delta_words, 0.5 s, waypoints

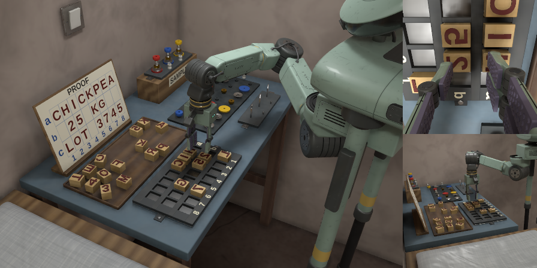R 10 783 1045, 0 100 0, -89 0 46, 40. Base. Camera 852, 1 58 82, 100 -2 0

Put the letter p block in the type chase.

R left 95 up 3 away 29 cw 2 B500500500
